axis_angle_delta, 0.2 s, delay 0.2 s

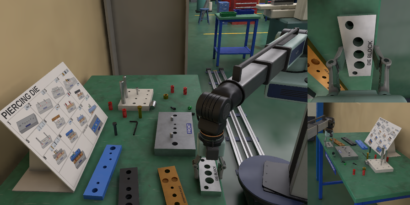R 275 790 18, 0 0 -100, -94 -34 0, 56. Base. Camera 175 1352 556, 39 -80 -46, -91 -42 -4

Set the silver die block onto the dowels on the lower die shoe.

position: 0.1 -0.1 1.8; rotation: 0.39 -0.77 0.51 0.1; gripper: 4.3
